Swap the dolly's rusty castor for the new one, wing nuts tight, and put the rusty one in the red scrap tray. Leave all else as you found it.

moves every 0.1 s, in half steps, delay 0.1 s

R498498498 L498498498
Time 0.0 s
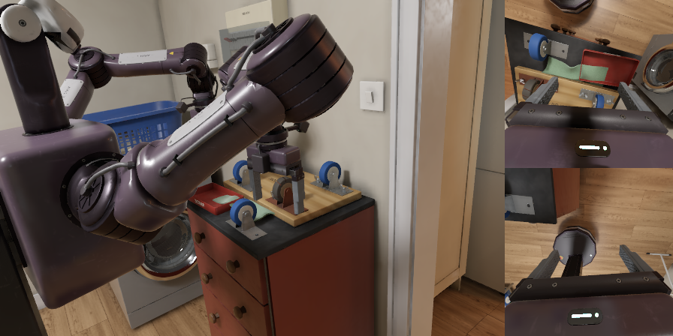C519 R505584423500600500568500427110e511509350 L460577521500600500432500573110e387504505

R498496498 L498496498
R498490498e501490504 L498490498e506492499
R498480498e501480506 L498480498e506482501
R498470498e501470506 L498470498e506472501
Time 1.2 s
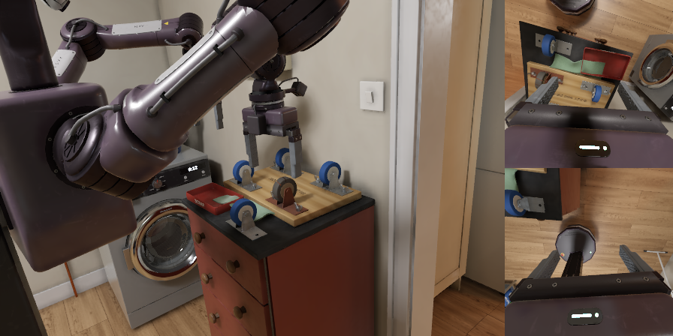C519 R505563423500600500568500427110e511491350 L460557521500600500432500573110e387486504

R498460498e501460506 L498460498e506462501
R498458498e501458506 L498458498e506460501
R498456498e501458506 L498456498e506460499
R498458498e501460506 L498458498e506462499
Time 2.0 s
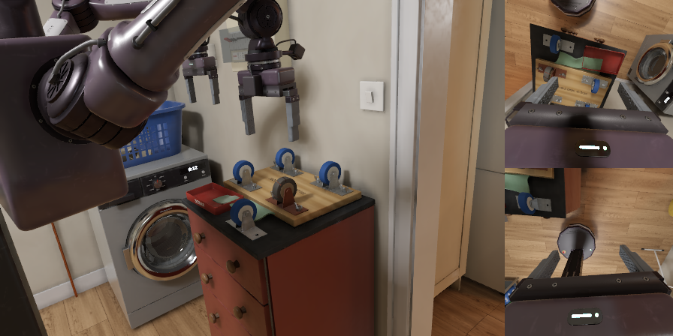C519 R505545423500600500568500427110e511473350 L460538521500600500432500573110e387467504

R498462498e501460506 L498462498e506462501
R498460498e501460506 L498460498e506462501
R498458498e501460506 L498458498e508462499
R498460500e501460506 L498460498e508462499
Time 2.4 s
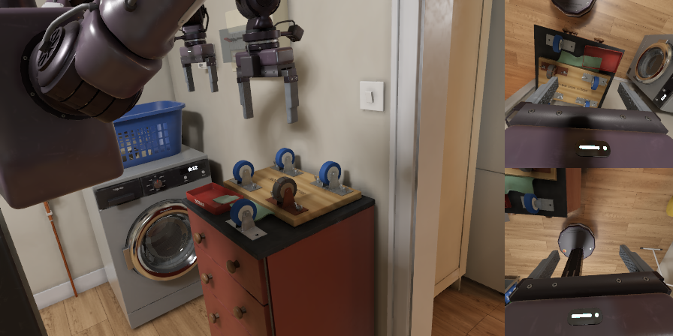C519 R505536423500600500568500427110e511464350 L460529521500600500432500573110e387459504

R498460498e501460506 L498460498e506462499
R496458499e501460506 L498460498e506462501
R496460499e501460506 L498460498e506462501
R498466498e503462506 L496466499e506464501
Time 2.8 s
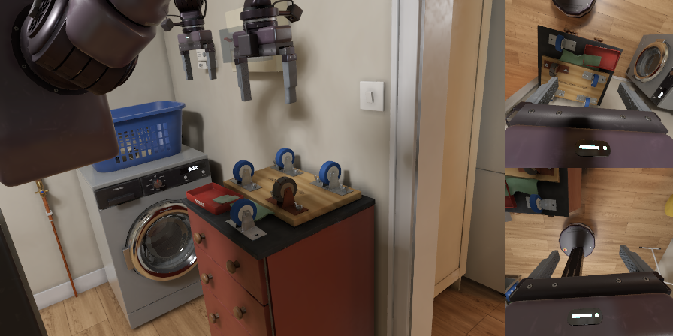C519 R505527424500600500568500427110e511455350 L460521521500600500432500573110e387450504

R498474498e503466506 L496474499e507470503
R498484498e503478506 L498484498e507482503
R498492498
hold
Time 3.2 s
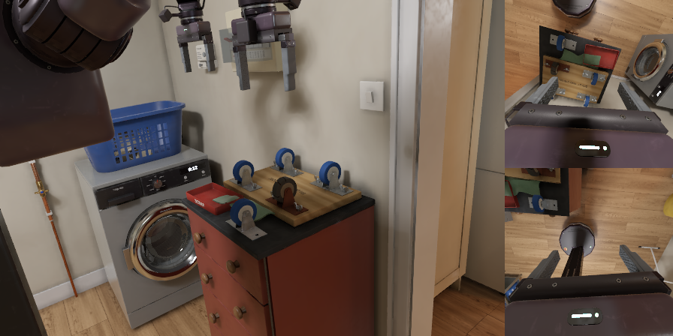C519 R505523423500600500568500427110e511448350 L460516522500600500432500573110e387443505

hold
hold
hold
B501498497
B505493487
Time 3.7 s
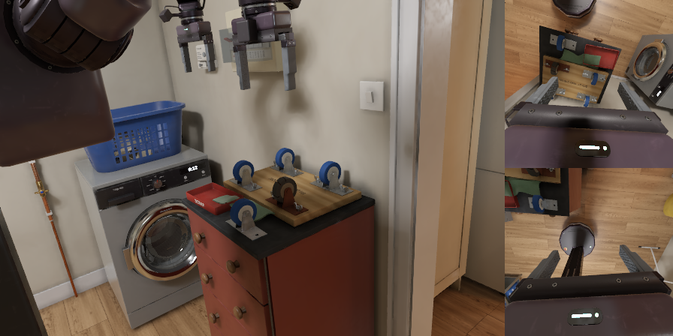C519 R505522424500600500568500427110e511448350 L460516522500600500432500573110e387443505

B511486472
B516479459
B520473448
L511498490 B524467438
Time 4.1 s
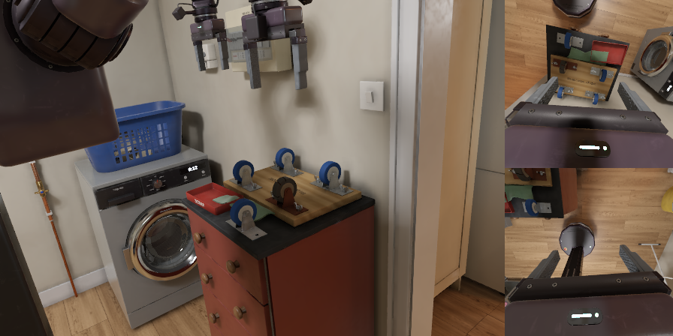C519 R512522415500600500562499422110e514448340 L475516516501600500438501578110e403443504

B526464432
B526463430
B526463430
B524465433
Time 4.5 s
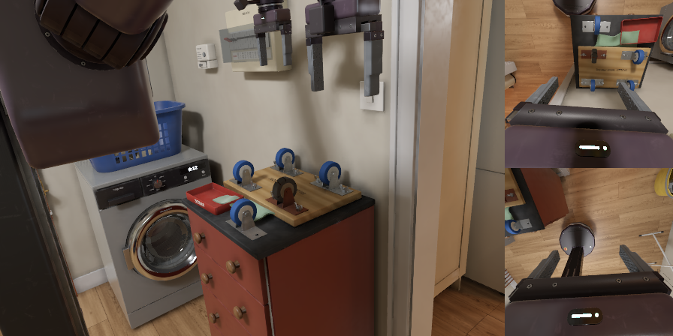C519 R535523385499600500545500411110e520448312 L519516492500600500455500589110e444443496

B522469439
B519473448
B516479460
B511486473
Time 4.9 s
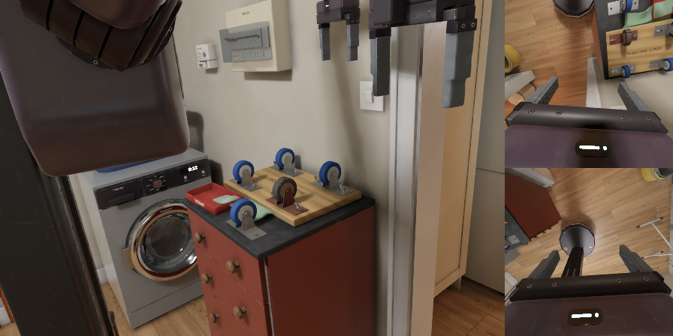C519 R547523355500600500527500404110e519448287 L552516463500600500473500596110e479443482

B505494487
hold
hold
hold
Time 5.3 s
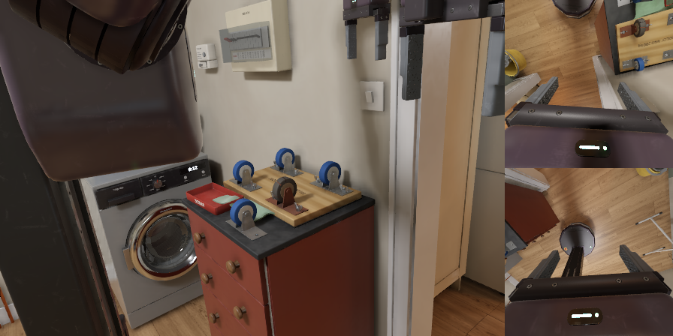C519 R550523347500600500522500403110e518448280 L560516454500600500478500597110e488443477

hold
hold
hold
hold
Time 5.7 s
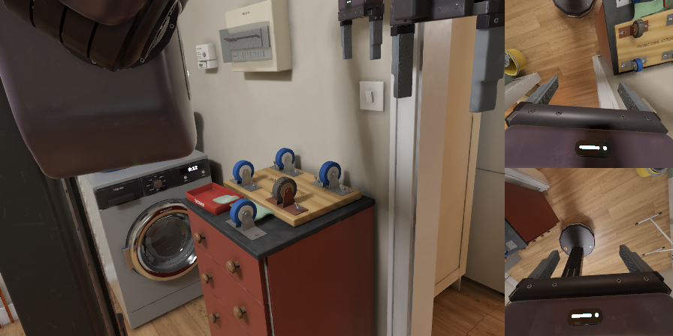C519 R549522348500600500523500403110e518448281 L559516455500600500477500597110e488443477

hold
hold
L484512513500498500460e496500503
L477528520500496500460e486498511
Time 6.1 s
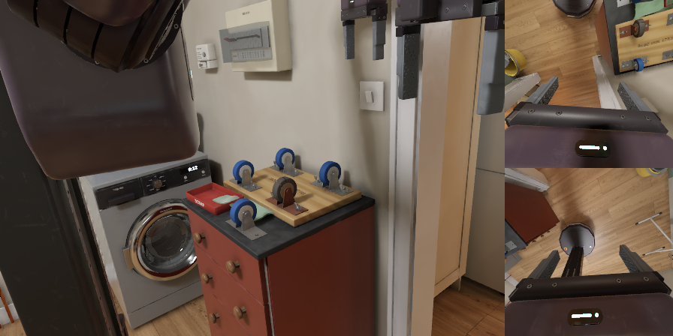C519 R550522347500600500522500403110e518448280 L560516455500600500477500597110e488443477

L468544530500492500460e475498520
L460556537500490500500e471510533
R498500500 L452564543500490498500
L449568547500490500460
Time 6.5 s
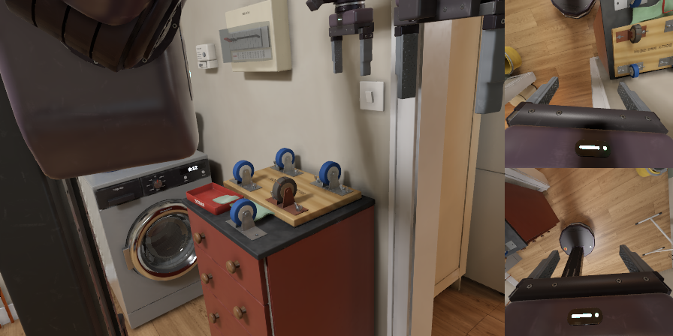C519 R550522347500600500523500403110e518448280 L553525461500600500472500596102e482443483

L447568549500488500460
L449568547500488500469
L451568545500490500500
L450568543500490500500e466552540
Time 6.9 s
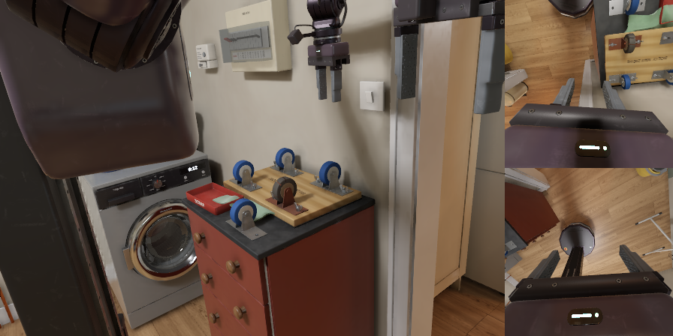C519 R550522348500600500523500403110e518448280 L542541472500600500464500593044e473452494

L450568543500488500500e464562541
L451568545500488500500e462564537
L451568547500488500500e461564531
L449568545500488500500e458560525
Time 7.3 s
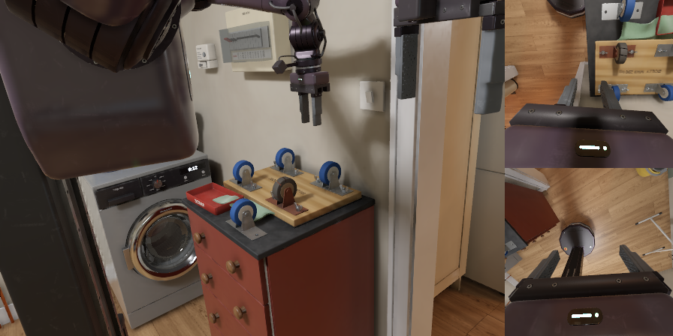C519 R550522348500600500522500403110e518448280 L532557482500600500456500590042e464465503

L449568545502490500500e457558519
L450566543502490500500e456558516
L454562540500488500500e459548511
L458556538500490500500e466536506
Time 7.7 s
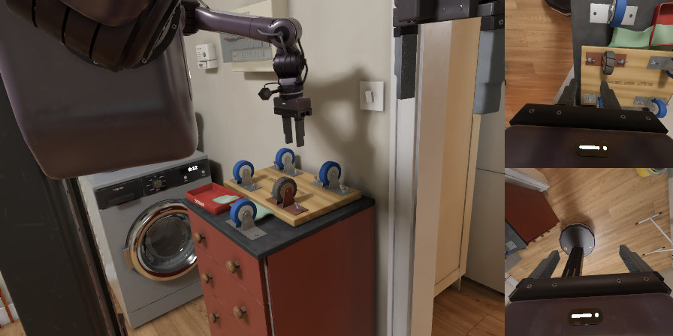C519 R550522348500600500522500403110e518448280 L521572492500600500449500586042e453479508

L468544530502494498500e476526502
L479528518502496500500e486516502
L491512506500496500500
L496502499
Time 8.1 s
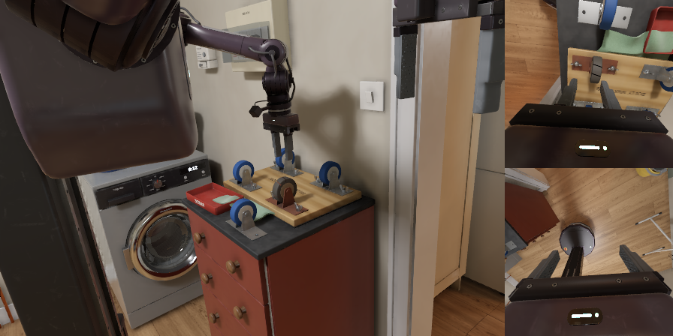C519 R549522348500600500523500403110e518448280 L514583499500600500444500583042e446486509

hold
hold
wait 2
L497496496
L497496494
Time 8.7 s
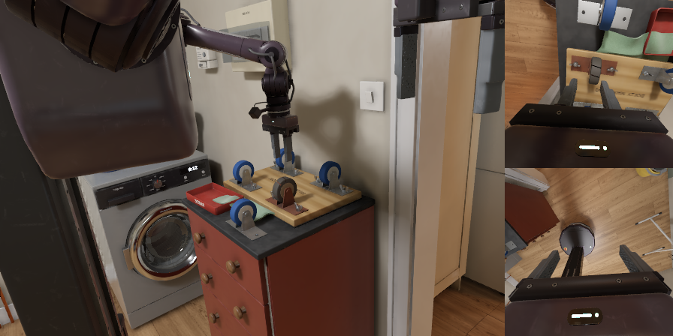C519 R550522348500600500522500403110e518448280 L514583500500600500443500582042e446486509

hold
hold
hold
L501500496500518500500
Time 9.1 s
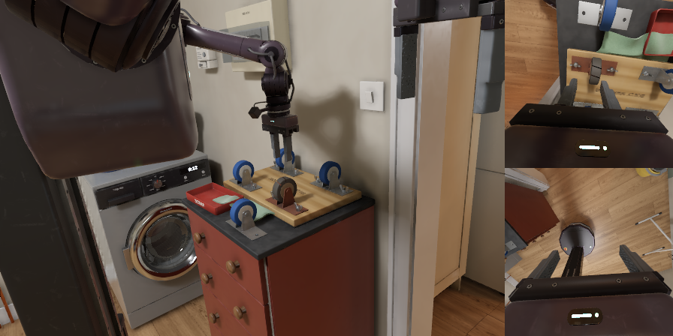C519 R550522348500600500523500403110e518448280 L514583499500600500443500582042e446486509

L505502491500540500500
L510504486502562500500
L513506484502580500500
L515508481500588500500
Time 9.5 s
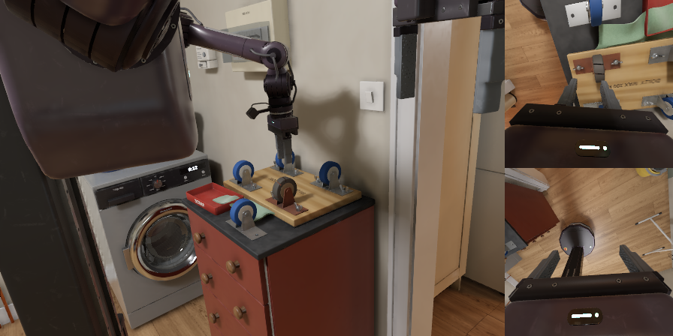C519 R550522348500600500522500403110e518448280 L516584497500600500476500597042e448486509

L515510481500592500500
L515510481500592498500
L513510482500592498500
L510512484500594500500
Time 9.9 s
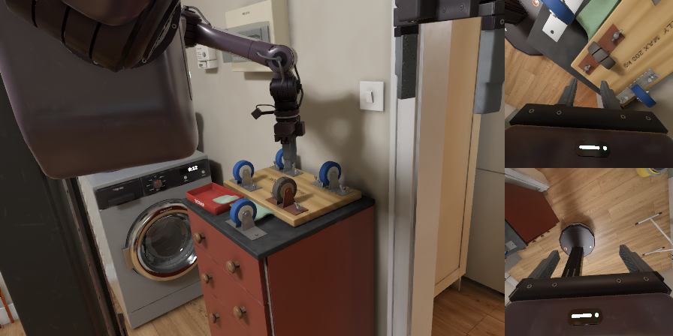C519 R550522348500600500523500403110e518448280 L520587494500600500545500589042e453485508

L508514488500594500500e524508498
L507516491500592500500
L503520493502592500500
L499522496502594498500
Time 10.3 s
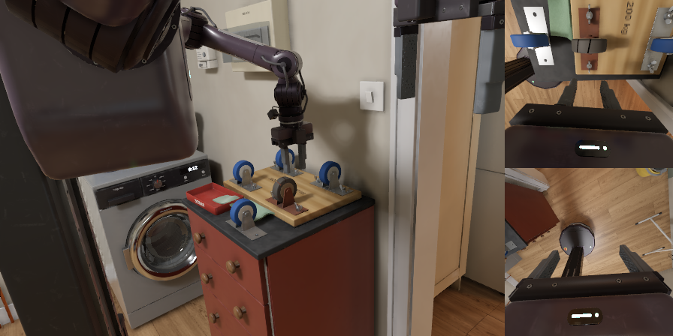C519 R550522348500600500522500403110e518448280 L522591492500600500593500537042e458486508

L498522498500594500500
L498522498500592500500
Re503498504 L500524498500592498500e512514498
L498524498500594500500e510514496
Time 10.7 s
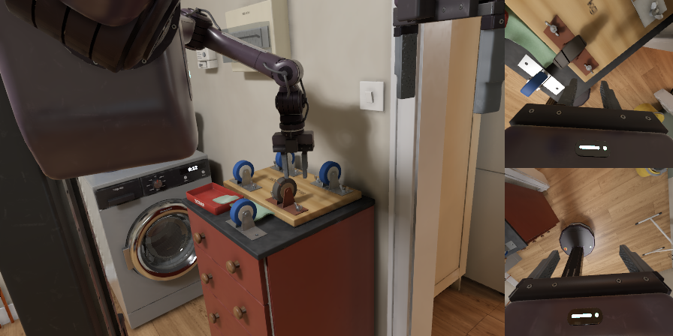C519 R550522348500600500522500403110e518448280 L522596491500600500594500467042e460487507

L498524498500594500500
L498524498500592500500
L498524498500592500500e512512496
L498522498500594498500
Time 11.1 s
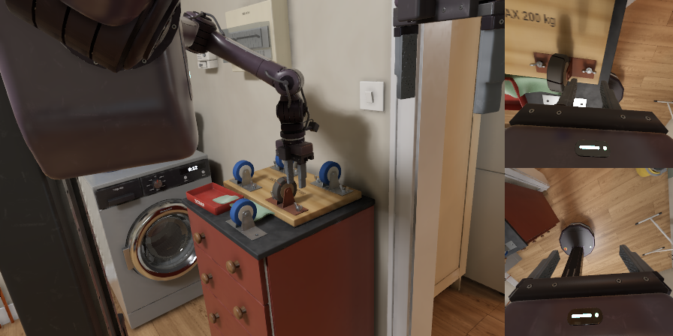C519 R550522348500600500522500403110e518448280 L522602491499600500549500413042e462490507

L498522498500594498500
L498524498502594500500e513510496
L500524498502592500500
L500524498500592500500
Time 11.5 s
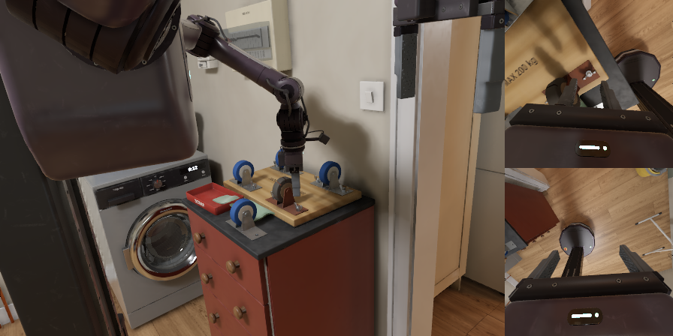C519 R550522348500600500523500403110e518448280 L521608492500600501479500402042e464492506

L498524498500592500500e510512496
L498524498500586500500
L498524498500574500500
L500524498500546498500e513520494
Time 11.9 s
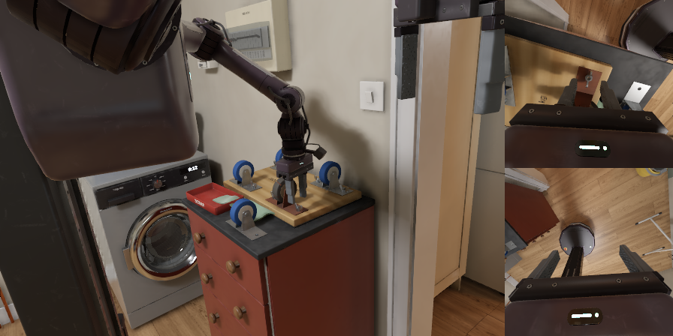C519 R550522348500600500522500403110e518448280 L522614491500600500422500437042e467494506

L498524498500522500500e507522495
L496514499e508510497
hold
hold
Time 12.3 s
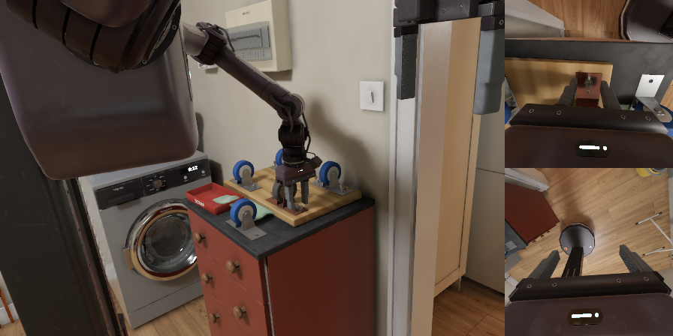C519 R550523348500600500522500403110e518448280 L522618492500600500413500450042e468497505

hold
L500498498500500500460
L500498498500500500460
L498498498500500500460
hold
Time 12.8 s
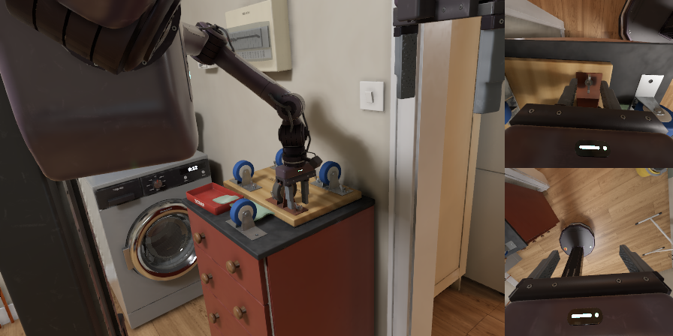C519 R550522348500600500522500403110e518448280 L522618491500600500413500450042e468497505

L498498500500500500470
hold
hold
hold
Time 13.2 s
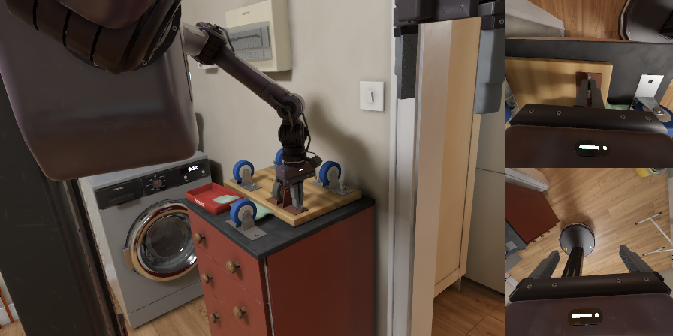C519 R550522348500600500522500403110e518448281 L522618492500600500414500450004e468497505

L498498498502496500500
L498498498502464500500
L498498498500430498500
L498498498500414498500
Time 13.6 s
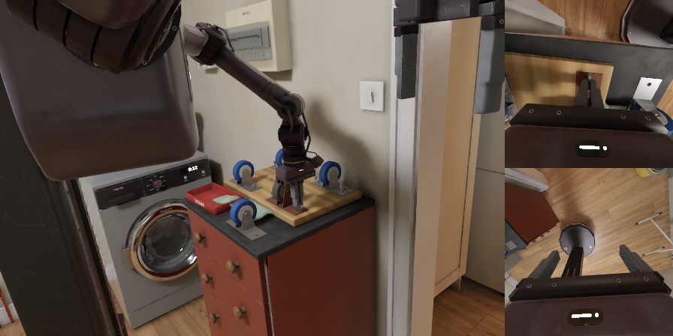C519 R550522348500600500522500403110e518448281 L522618492500600500420500440003e468498505

L500498498500410500500
L500498498500410500500
L500498498500412498500
L500498498500412498500
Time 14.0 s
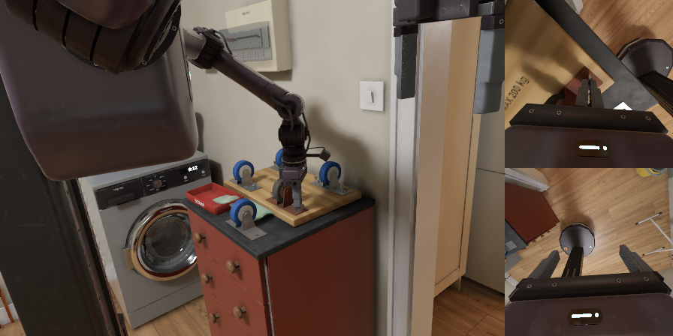C519 R549522348500600500523500403110e518448280 L522618492500600500475500403003e466500505

L500498498500418500500e502504498
L500498498500450500500
hold
L498498498502498500500
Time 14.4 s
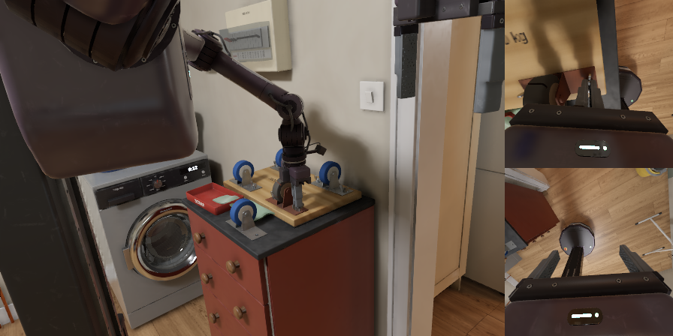C519 R550522348500600500523500403110e518448280 L522618491500600500530500405003e465501505

hold
hold
L500498498500500500539
hold
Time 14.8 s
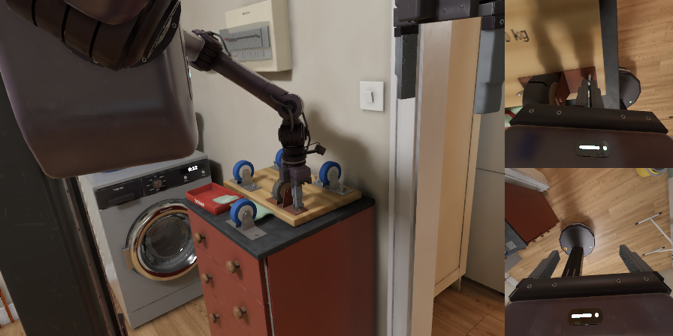C519 R550522348500600500522500403110e518448280 L522618491500600500531500405003e465501505

hold
hold
hold
L495500497
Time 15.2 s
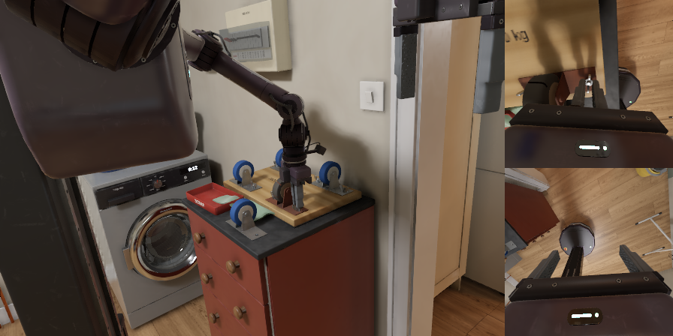C519 R550522348500600500522500403110e518448280 L522618491500600500531500405019e465501505

L484500487
L473502474
L478502463
L489500457
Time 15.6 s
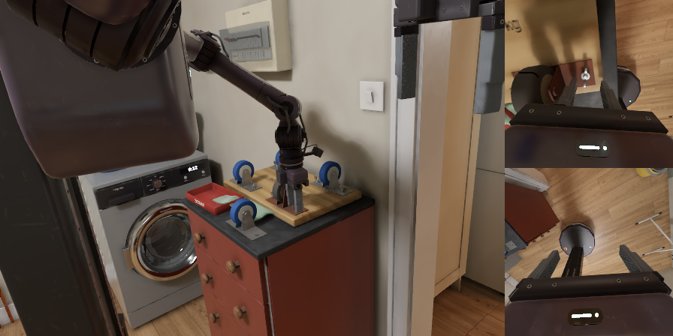C519 R550522348500600500522500403110e518448280 L518619488500600500531500405042e463501505

L507498458
L527498465
L550498485
L562498508
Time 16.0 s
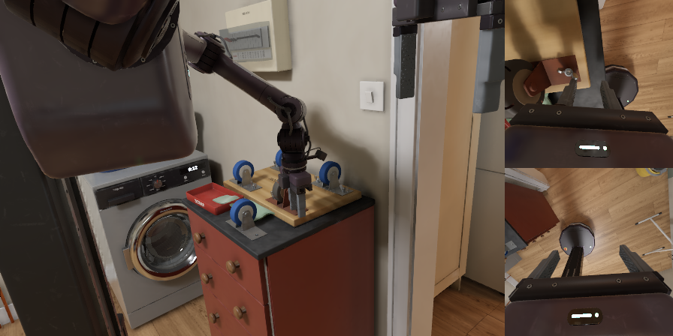C519 R549522348500600500523500403110e518448281 L522619481500600500531501405042e467503504

L547496529500500498500
L521496541
L489498542
L469498534
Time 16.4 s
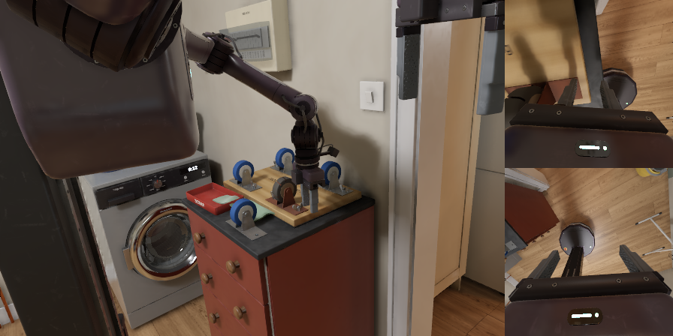C519 R550523347500600500522500403110e518448280 L530619487500600500531500405042e472504502

L445498511
L433498489
L448500468
L476500455e506500499
